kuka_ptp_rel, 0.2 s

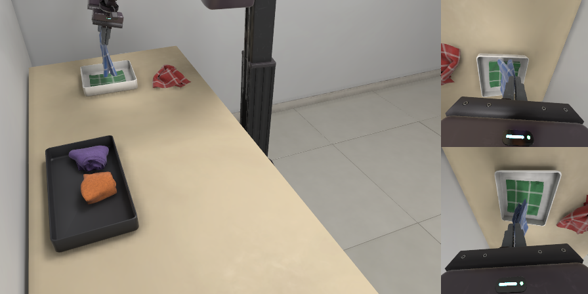R joints 87 48 -93 96 -64 0 33, 553 -161 236, 20 29 -94, -95 -19 -26, 3. L joints 100 12 -110 91 -64 -5 86, 533 -13 236, 28 -8 -96, 95 15 26, 2. Torso joints 847. Base. Camera 387 1526 803, -17 -79 -60, -98 21 0

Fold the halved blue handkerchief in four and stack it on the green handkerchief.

R: PTP_REL {A1 -0.01, A2 0.05, A3 0.00, A4 0.01, A5 0.02, A6 0.02, A7 -0.04}
R: GRIP(3.4)
L: PTP_REL {A1 0.00, A2 -0.07, A3 0.00, A4 -0.05, A5 -0.02, A6 0.01, A7 0.02}
L: GRIP(3.2)
